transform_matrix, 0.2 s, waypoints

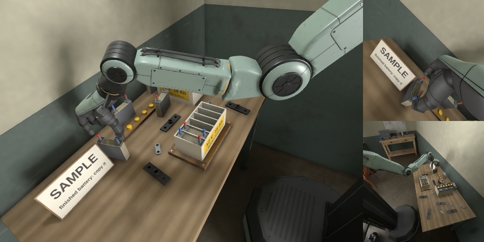R 718 368 114, 0 0 -100, 97 26 0, 58, tips 19 3 149, 20 109 150, 8 52 90, -14 48 80. Base. Camera 279 571 539, 42 -58 -70, -85 -52 -9
matrix: -0.256 0.967 -0.001 0.718 0.967 0.256 0.003 0.368 0.003 0.000 -1.000 0.114; gripper: 0.058; thumb: 0.019 0.003 0.149; index: 0.020 0.109 0.150; middle: 0.008 0.052 0.090; ring: -0.014 0.048 0.080
base: 0.000 0.000 0.000

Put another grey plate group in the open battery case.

matrix: -0.256 0.967 0.001 0.718 0.967 0.256 0.007 0.369 0.007 0.003 -1.000 0.103; thumb: 0.019 0.004 0.149; middle: 0.008 0.052 0.089
